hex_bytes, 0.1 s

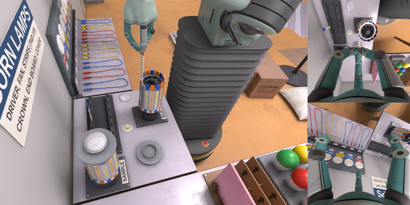R -145 210 835, 0 100 0, 9 0 -100, 142, tips 0 -82 147, 71 41 147, -71 41 147. L -18 310 501, 3 100 4, 70 -5 71, 0, tips 0 9 146, 7 -4 145, -5 -4 145. Base. Camera 1449, 5 75 66, 100 -7 0

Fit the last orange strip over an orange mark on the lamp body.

8008008008008008000008008008008008008008008008007FB8038087F47FF822FBE800800800800800800800800800800800800
